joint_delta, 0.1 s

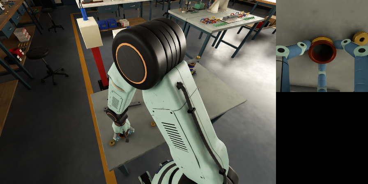R joints -23 27 129 -10 17 -27, 319 150 24, -1 0 -100, 51 86 0, 52, tips 0 -34 146, 30 18 146, -30 17 146. Torso joints 282. Base. Camera 43 178 709, 59 -27 -76, -42 -91 0

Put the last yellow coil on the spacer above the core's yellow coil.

R499462504515533485485t500511497i485491494m515493496
